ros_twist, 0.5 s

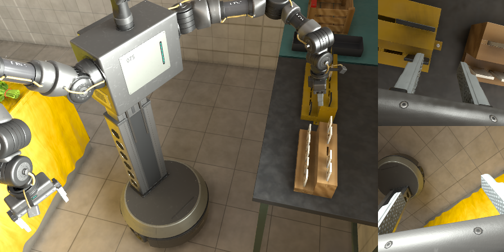R 319 -567 346, 0 0 -100, 0 -100 0, 110. L 606 510 157, 20 10 -97, 45 -89 0, 49. Base. Camera 965 -564 1154, -51 45 -74, 72 69 -8

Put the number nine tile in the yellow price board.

right_twist: {linear: {x: 0.000, y: 0.000, z: 0.000}, angular: {x: 0.00, y: 0.00, z: 0.00}}
right_gripper: {position: 0.110}
left_twist: {linear: {x: 0.065, y: -0.220, z: -0.044}, angular: {x: -0.04, y: 0.06, z: 0.00}}
left_gripper: {position: 0.049}
cmd_vel: {linear: {x: 0.000, y: 0.000}, angular: {z: 0.000}}
